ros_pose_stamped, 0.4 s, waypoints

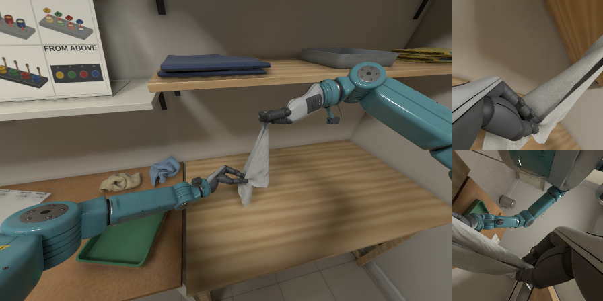R 505 -201 450, 69 62 -38, -66 75 1, 0, tips 16 42 125, 22 50 125, 7 47 124. L 494 -160 216, -34 -94 -9, -94 34 0, 0, tips 13 -39 125, 21 -46 124, 4 -46 125. Base. Head -12 38. Camera 147 -18 631, 77 -16 -62, -21 -98 0
right_pose: {position: {x: 0.5052, y: -0.2008, z: 0.4499}, orientation: {x: -0.293, y: 0.778, z: 0.202, w: 0.518}}
right_gripper: {position: 0.0000}
right_thumb: {thumb_x: 0.0163, thumb_y: 0.0416, thumb_z: 0.1247}
right_index: {index_x: 0.0223, index_y: 0.0497, index_z: 0.1255}
right_middle: {middle_x: 0.0072, middle_y: 0.0466, middle_z: 0.1245}
left_pose: {position: {x: 0.4935, y: -0.1599, z: 0.2158}, orientation: {x: 0.425, y: -0.604, z: 0.387, w: 0.552}}
left_gripper: {position: 0.0000}
left_thumb: {thumb_x: 0.0126, thumb_y: -0.0389, thumb_z: 0.1247}
left_index: {index_x: 0.0210, index_y: -0.0457, index_z: 0.1241}
left_middle: {middle_x: 0.0041, middle_y: -0.0461, middle_z: 0.1248}
base: {forward: 0.0000, left: 0.0000, turn_left: 0.000}
head: {pan: -0.209, tilt: 0.664}

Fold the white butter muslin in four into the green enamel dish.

right_pose: {position: {x: 0.5086, y: -0.2081, z: 0.4439}, orientation: {x: -0.219, y: 0.814, z: 0.212, w: 0.495}}
right_gripper: {position: 0.0006}
right_thumb: {thumb_x: 0.0186, thumb_y: 0.0722, thumb_z: 0.1097}
right_index: {index_x: 0.0182, index_y: 0.0285, index_z: 0.1147}
right_middle: {middle_x: 0.0054, middle_y: 0.0385, middle_z: 0.1197}
left_pose: {position: {x: 0.4984, y: -0.1429, z: 0.2199}, orientation: {x: 0.447, y: -0.625, z: 0.379, w: 0.516}}
left_thumb: {thumb_x: 0.0189, thumb_y: -0.0710, thumb_z: 0.1095}
left_index: {index_x: 0.0185, index_y: -0.0283, index_z: 0.1152}
left_middle: {middle_x: 0.0051, middle_y: -0.0368, middle_z: 0.1191}
base: {forward: 0.0000, left: 0.0002, turn_left: 0.000}
head: {pan: -0.212, tilt: 0.664}
